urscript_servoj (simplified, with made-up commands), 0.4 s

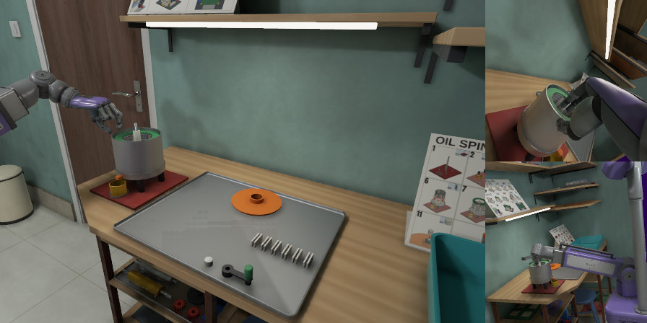R joints -16 108 33 -57 -80 63, 645 -5 204, 25 -34 -90, 56 -71 43, 21, tips 13 29 122, 21 65 123, 4 65 122, -8 32 78, -18 33 70. Torso joints 483. Base. Camera 138 -869 484, 76 52 -39, 58 -81 3
servoj([-0.2761, 1.8799, 0.033, -0.9871, -1.4017, 1.1051])
rq_move(197)
set_thumb([0.013, 0.029, 0.122])
set_index([0.021, 0.065, 0.123])
set_middle([0.004, 0.065, 0.122])
set_ring([-0.008, 0.032, 0.078])
set_little([-0.018, 0.033, 0.070])
set_torso([0.483])
set_base([0.000, 0.000, 0.0000])

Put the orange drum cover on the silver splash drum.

servoj([-0.2758, 1.9030, 0.036, -0.9850, -1.4148, 1.0851])
set_ring([-0.008, 0.031, 0.077])
